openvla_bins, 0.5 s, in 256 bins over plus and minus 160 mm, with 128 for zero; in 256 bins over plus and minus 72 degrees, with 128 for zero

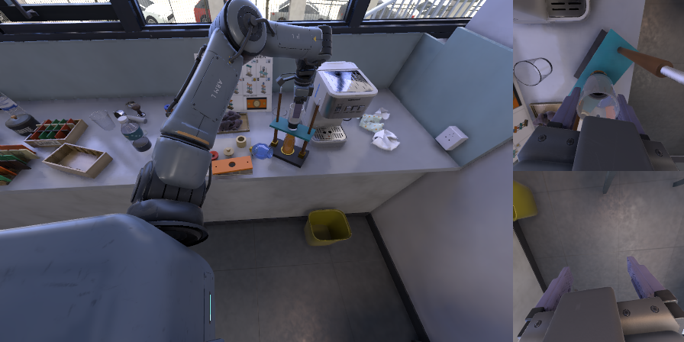R 406 659 478, 0 57 82, 16 81 -57, 94. L 175 -267 753, 0 58 82, -12 81 -57, 60. Base. Head 81 55. Camera 1717, 0 -57 -82

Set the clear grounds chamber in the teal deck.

128 128 128 128 128 128 255 129 137 141 128 128 128 150 128 128 128 128 128
